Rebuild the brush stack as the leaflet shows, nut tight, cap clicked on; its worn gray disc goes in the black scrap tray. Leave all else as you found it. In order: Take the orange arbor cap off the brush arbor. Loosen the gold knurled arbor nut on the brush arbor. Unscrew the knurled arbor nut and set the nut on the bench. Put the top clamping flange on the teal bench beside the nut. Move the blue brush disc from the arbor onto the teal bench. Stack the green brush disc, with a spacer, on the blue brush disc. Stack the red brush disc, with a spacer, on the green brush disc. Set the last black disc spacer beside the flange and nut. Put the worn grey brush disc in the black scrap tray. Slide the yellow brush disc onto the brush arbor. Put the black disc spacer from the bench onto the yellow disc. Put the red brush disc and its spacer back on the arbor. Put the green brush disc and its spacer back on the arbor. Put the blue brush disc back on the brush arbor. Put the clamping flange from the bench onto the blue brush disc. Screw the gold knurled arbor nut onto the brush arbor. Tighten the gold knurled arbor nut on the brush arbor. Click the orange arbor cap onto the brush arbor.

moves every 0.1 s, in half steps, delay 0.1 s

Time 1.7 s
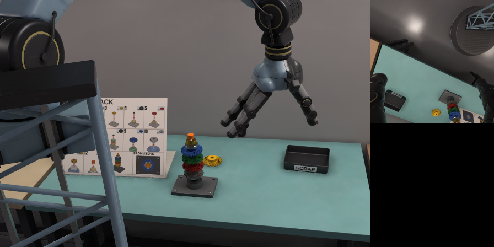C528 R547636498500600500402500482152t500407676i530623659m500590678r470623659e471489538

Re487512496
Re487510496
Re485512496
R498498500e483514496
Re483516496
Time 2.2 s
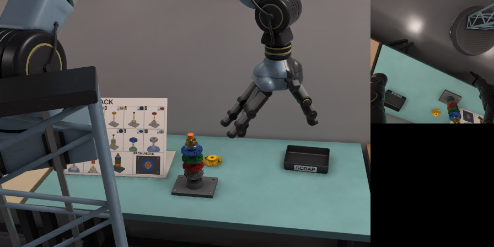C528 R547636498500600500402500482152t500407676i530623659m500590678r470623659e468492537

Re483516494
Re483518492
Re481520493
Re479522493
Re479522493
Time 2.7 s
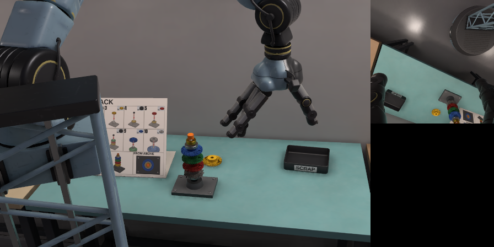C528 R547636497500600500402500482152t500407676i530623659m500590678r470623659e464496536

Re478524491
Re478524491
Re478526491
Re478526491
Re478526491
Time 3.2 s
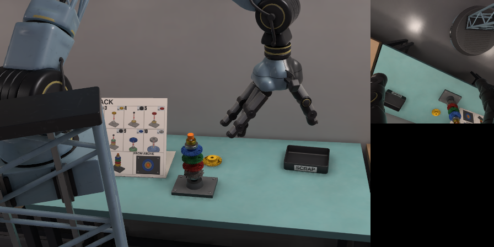C528 R547636498500600500402500482152t500407676i530623659m500590678r470623659e458502534

Re480526491
Re480526491
Re480528491
Re480528491
R498500500e480528491
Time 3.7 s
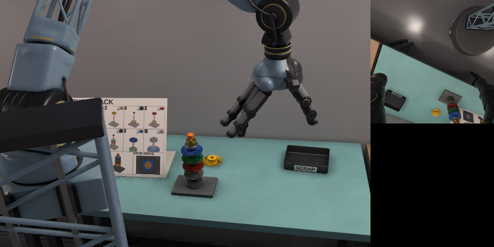C528 R547636497500600500402500482152t500407676i530623659m500590678r470623659e453508531

Re480528489
Re482530488
Re482530488
Re484530490
Re484530490
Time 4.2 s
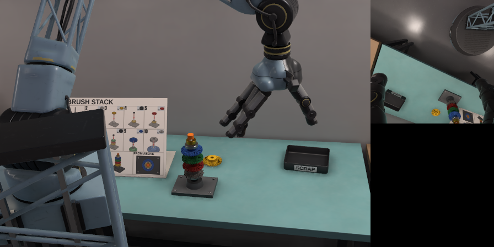C528 R547636498500600500402500482152t500407676i530623659m500590678r470623659e448515528

Re484530490
Re484530488
R500500498e486532488
Re486532488
Re486532490
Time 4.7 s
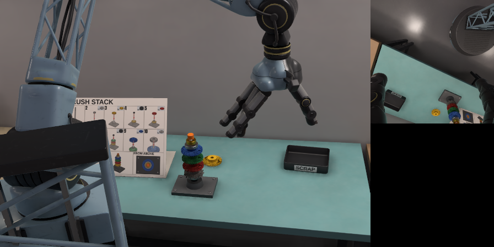C528 R547636497500600500402500482152t500407676i530623659m500590678r470623659e443523525

Re486532490
Re488534490
Re488534488
Re488534488
Re488534490
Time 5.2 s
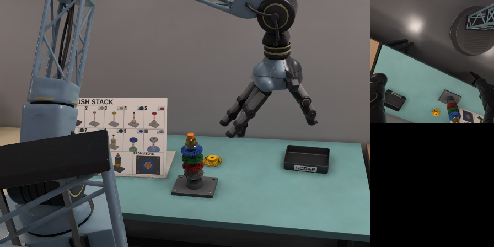C528 R547636497500600500402500482152t500407676i530623659m500590678r470623659e439531522

R500502500e490534489
Re493530491
Re493526493
R500500500e495522493
Re495520495
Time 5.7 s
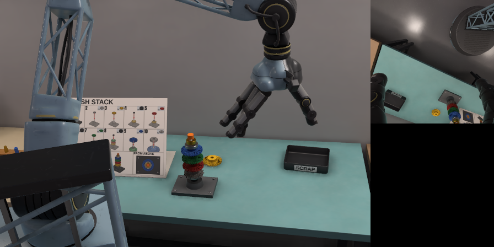C528 R547636497500600500402500482152t500407676i530623659m500590678r470623659e437539520

Re497518494
Re497516496
hold
Re498512498
hold
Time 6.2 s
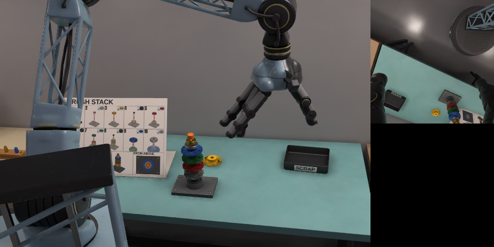C528 R547636497500600500402500482152t500407676i530623659m500590678r470623659e436543519

hold
Re500504498
hold
hold
hold
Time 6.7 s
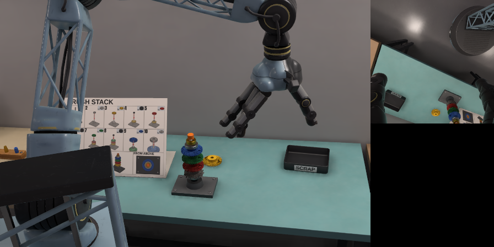C528 R547636497500600500402500482152t500407676i530623659m500590678r470623659e435544518

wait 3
R498502500500498500500
R498504502500496500500
R498504502500494502500
R501504504500492502500
R501504504500490500500
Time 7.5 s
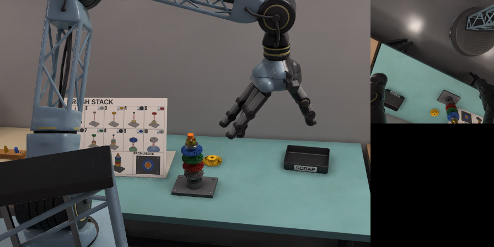C528 R547637498499600500402499480152t500407676i530623659m500590678r470623659e435544518

R499506506498486500500
R497506507498484502500e500502502
R497508508500484502500
R499510508500482502500
R497510508500480502500e502500500
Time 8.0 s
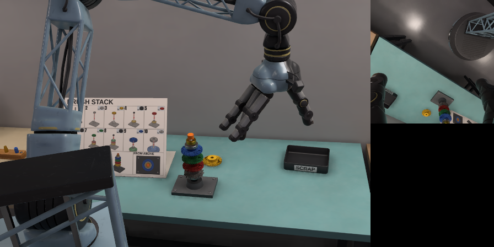C528 R547638499498600499405498468152t500407676i530623659m500590678r470623659e436544517

R498510510500478502500e502500502
R498512512498476502500e502500500
R496512511498474502500e504498497
R496512513500472502500e503498495
R496512515501470504500e503498495
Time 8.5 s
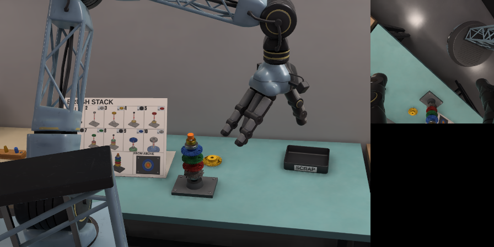C528 R546641502496600498414496450152t500407676i530623659m500590678r470623659e437544517

R494514515501468504500e503500495
R494514517501466504500e504498497
R494516517500464502500e503498495
R495516519500462502500e503498495
R495516519501462504500e503498495
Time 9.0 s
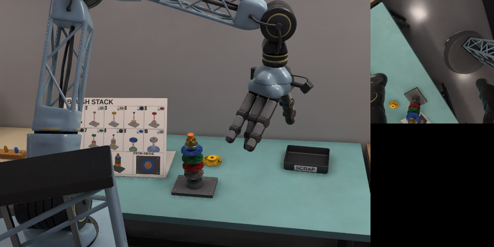C528 R545645506494600497432493427152t500407676i530623659m500590678r470623659e438543516

R493514519501460504500e505498495
R493516519503458504500e503498493
R491516522503456504500e503498493
R491516524503456506500e505498493
R491516524503454506500e505496493
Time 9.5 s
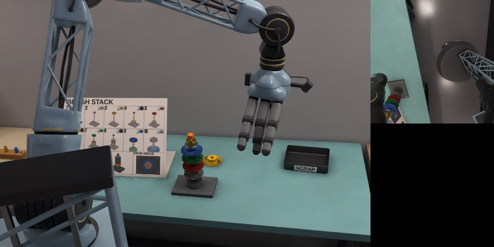C528 R543649511492600495463493407152t500407676i530623659m500590678r470623659e438543515

R491516524503452504500e503496493
R489516524503450504500e503496493
R488516526503450506500e503498493
R488516526503450506500e503498493
R488514528505448505500e503496493
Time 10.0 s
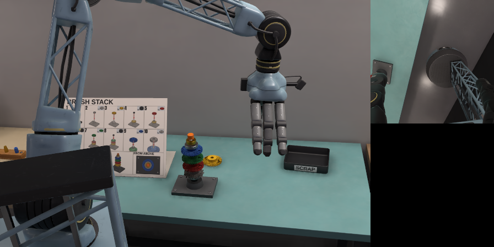C528 R541653517490599494502494400152t500407676i530623659m500590678r470623659e440542513

R486514528505448505500e503496492
R486514528505446505500e503496492
R486514528505446505500e503496492
R486512528505444505500e503496492
R484512531507444505500e503498492
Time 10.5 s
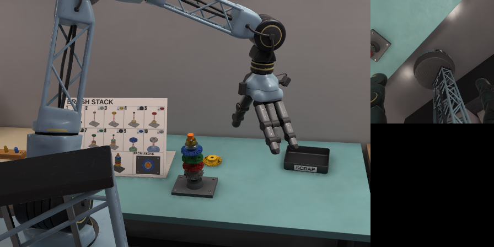C528 R537657524488599492552499414152t500407676i530623659m500590678r470623659e441542511

R484512531507444505500
R482512531507442505500
R482512531505442505500
R482510531505442505500
R483508533507442505500
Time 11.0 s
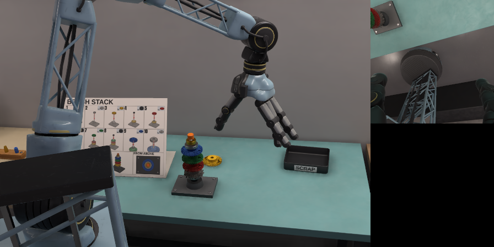C528 R533660532488599491587506451152t500407676i530623659m500590678r470623659e441541509

R481508533507442505500
R480508531507440505500
R479508533507440505500
R479506533507442505500
R479504533507442505500
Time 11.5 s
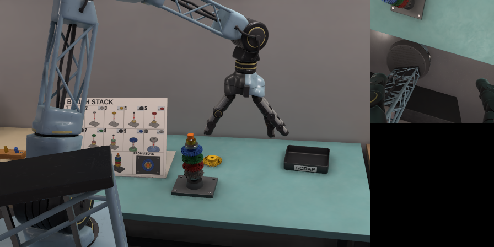C528 R528662541489599490599512503152t500407676i530623659m500590678r470623659e442540507

R479504533507442505500
R478504531507442505500
R476502532507442505500
R476502532507442505500
R476502532507442505500
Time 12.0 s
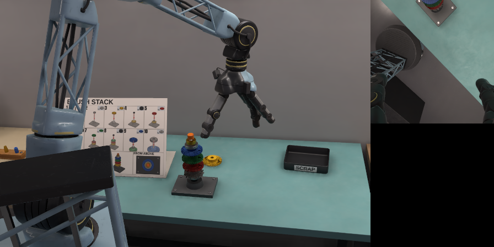C528 R523663549490599490584514553152t500407676i530623659m500590678r470623659e442539505

R476502532507442503500
R476500532508444503500
R476498530507444503500
R476498530507446503500
R476498530507446503500
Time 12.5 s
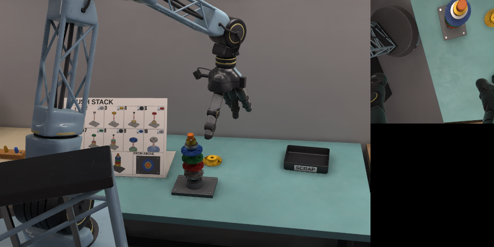C528 R517664557492599491546512588152t500407676i530623659m500590678r470623659e441538503

R476498530507448503500
R476496528507448503500
R476496528506450501500
R476496528504450501500
R476496526504452501500
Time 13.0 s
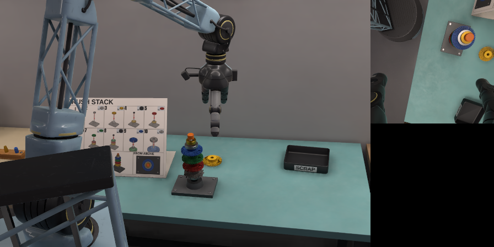C528 R511663565493599492500508600152t500407676i530623659m500590678r470623659e441537502

R477496526504452501500
R477494524506454501500
R477492524506456501500
R477494524504458501500e502496490
R479494521504458499500e505496491
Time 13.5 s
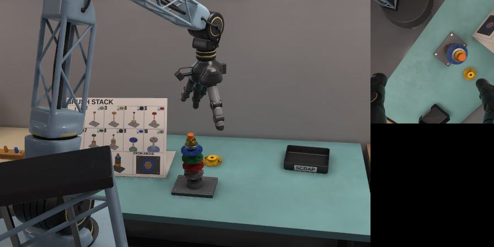C528 R505662571495600494459503591152t500407676i530623659m500590678r470623659e440537500

R481494521504460499500
R479494519504462499500
R479496519504464499500
R480494517504466499500
R482494517504468499500
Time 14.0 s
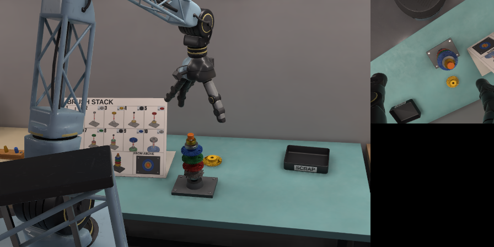C528 R500660577498600496429501571152t500407676i530623659m500590678r470623659e440536498

R484494516502470500500
R484494514502470500500
R486494512502472500500
R486494512502474500500
R486494512502478500500
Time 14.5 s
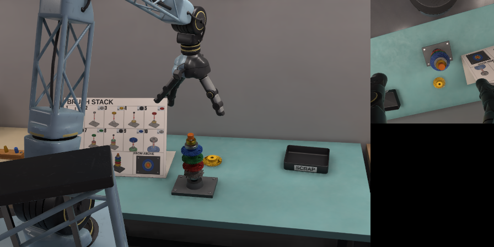C528 R495659581499600498413500549152t500407676i530623659m500590678r470623659e439535497

R488496512502480500500
R489496510502482500500
R489496508502484500500
R491498507502486500500
R493498505502486500500
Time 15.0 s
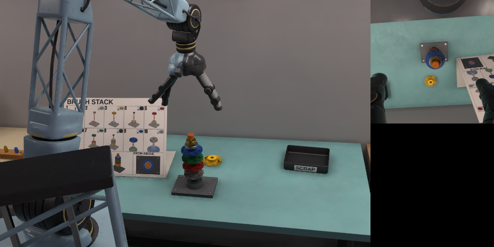C528 R492658584500600499405500533152t500407676i530623659m500590678r470623659e439535497

R495498505502488500500
R495498505500492500500
R494498503500494500500
hold
hold
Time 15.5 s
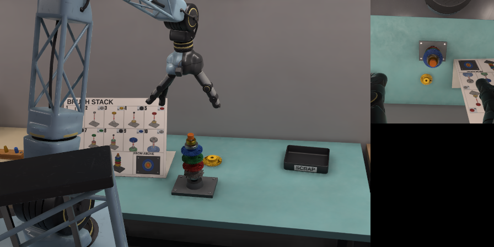C528 R491657585500600500403500524152t500407676i530623659m500590678r470623659e439535497

hold
R497506507t500503500m500497500
R494514511t500507500m500493500
R490524514t500510500m500491500
R490532514t500510500m500490500e512508514
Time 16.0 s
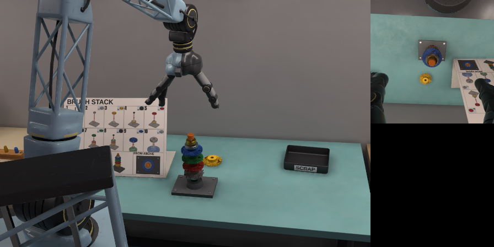C528 R490658586500600500403500523152t500411676i530623659m500586679r470623659e439535498

R492538513t500510499m500490499
R496544511t500508499m500490499
R495542507t500507500m500490500
R497536505t500506500m500490500
R498526500t500507500m500489500
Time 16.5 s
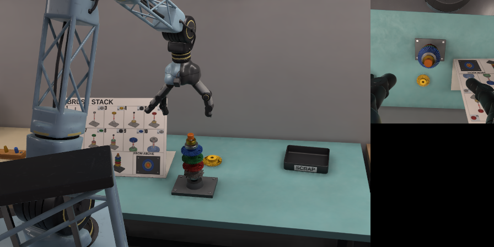C528 R488668589500600500403500523122t500425676i530623659m500570678r470623659e442538503

R500520500t500507500m500488500
R498512500t500508499m500488500
R500508500t500508499m500489500
Rt500509500m500489500
R500502500t500509500m500489500
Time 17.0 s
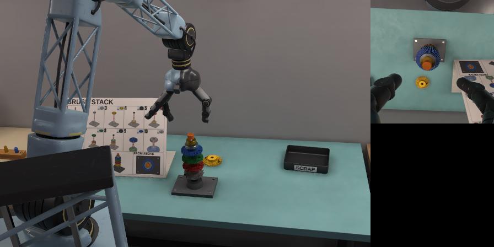C528 R488673589500600500403500523094t500435676i530623659m500553678r470623659e443539505

R500500500t500509500m500488500
Rt500509500m500488500
Rt500509500m500488500
Rt500510500m500489500
Rt500511500m500495500
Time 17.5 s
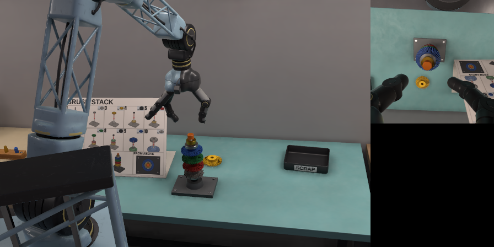C528 R488673589500600500403500523065t500447676i530623659m500536678r470623659e443539505

Rt500512500m500496500
Rt500512500
Rt500512500m500498500
Rt500502499m500496499
Rt500510497i500499500m500482494r500499500
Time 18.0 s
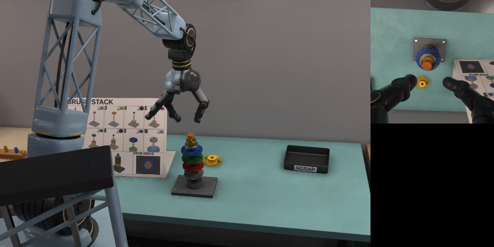C528 R488673589500600500403500523044t500461676i530623659m500529678r470623659e443539505

Rt500502500i500502498m500500501r500502498
R505508495502498498500t500503501m500505502
R511520490t500501502
R514538486502500500500t500502501i500505496r500505496
R512554486t500502500m500501500
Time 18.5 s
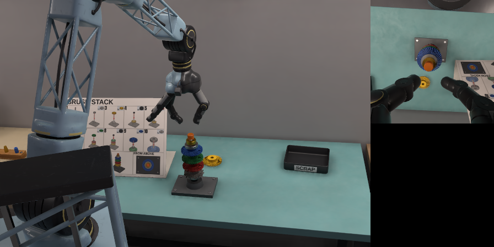C528 R489675588501600501403501522035t500468676i530621660m500527678r470621660e443539505

R507554491
R501540496t500501500i500501499m500499500r500501499
R500522500t500505500m500495500
R500512498t500505500
R500506500t500505500m500494500
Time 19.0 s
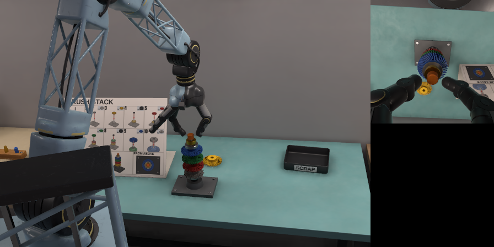C528 R491686587500600501403500523032t500470676i530625657m500526678r470625657e447542509

Rt500505500m500494500
Rt500505500m500494500
Rt500505500m500499500
Rt500505500
Rt500502499m500495498
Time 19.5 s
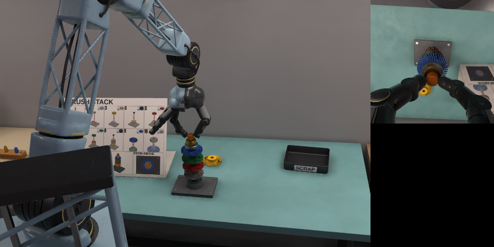C528 R491687587500600501403500523020t500477676i530625657m500520679r470625657e447542509

Rt500508497i500496503m500483494r500496503
R498496500t500515493i500493506m500473488r500493506
R498488500t500518492i500493506m500469486r500493506
R502476500500498500500i500492506m500471486r500492506
R506460499t500518492i500492506m500471486r500492506
R521458495500494500500i500492506r500492506
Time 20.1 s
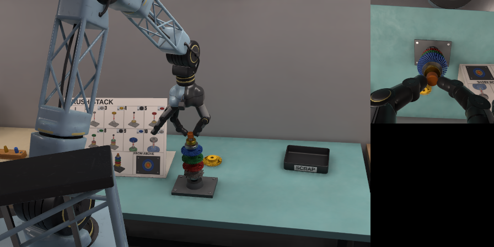C528 R491684587500600501403500522015t500480675i530617663m500518678r470617663e446541508

R555464488500490500500i500492505r500492505
R588478479500488500500i500492505r500492505
R610498476500486500500i500492505m500470486r500492505
R614518475500484500500i500492505r500492505
R610536476500484498500
